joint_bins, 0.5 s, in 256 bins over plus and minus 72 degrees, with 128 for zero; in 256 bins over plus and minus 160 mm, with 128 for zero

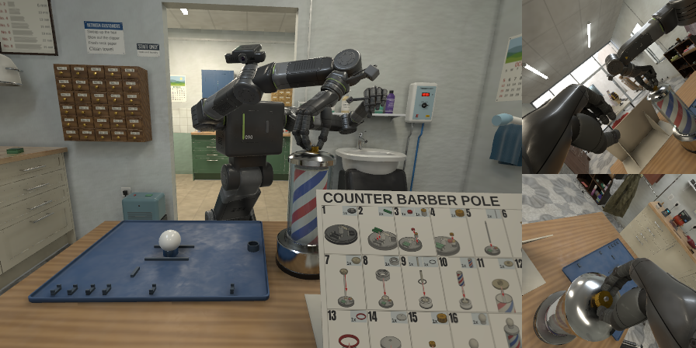R joints 113 -10 -120 30 -82 115 -59, 584 -87 333, 0 0 -100, -6 -100 0, 23, tips 15 27 124, 24 65 126, 6 65 125, -10 43 56, -22 42 51. L joints 47 83 -22 113 133 -39 -41, 443 269 426, 48 -51 -71, -39 60 -69, 16, tips 15 -31 124, 21 -62 125, 4 -62 126, -12 -62 122, -28 -65 109. Torso joints 314. Base. Camera 1103 -502 397, -87 45 -22, 45 89 2

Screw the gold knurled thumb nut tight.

136 159 146 190 104 100 103 86 128 120 128 128 134 128 128 133 128 128 128 128 128 128 128 127 128 128 128 128 128 127 42 128 128 128 128 128 128 128 128 128 128 128 128 128 128 128 129 128 128 128
